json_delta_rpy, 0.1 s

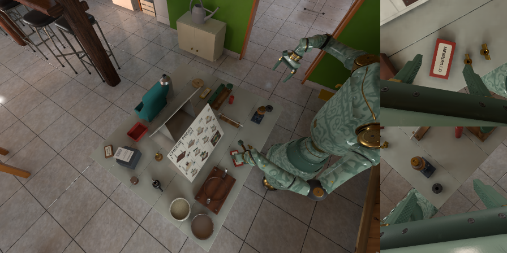R 442 -212 300, 31 28 -91, 65 -76 -1, 110. L 540 336 102, 23 -34 -91, -82 -57 0, 80. Base. Camera 652 796 1156, 21 -45 -87, -94 -35 -4

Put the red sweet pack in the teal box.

{"left": {"position": {"x": -0.2, "y": -0.5, "z": -0.8}}}
